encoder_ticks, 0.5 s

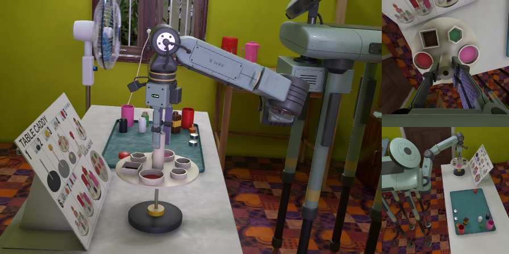R joints -84 111 75 72 74 110 25, 622 405 1030, 0 0 -100, -31 -95 0, 28. Torso joints 593. Base. Camera 606 1415 1401, -6 -95 -31, -100 4 7
1089,3307,2907,2862,2889,3295,2336,28,593,0,0,2048

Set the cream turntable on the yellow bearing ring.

1079,3287,2915,2891,2897,3276,2325,0,593,0,0,2048
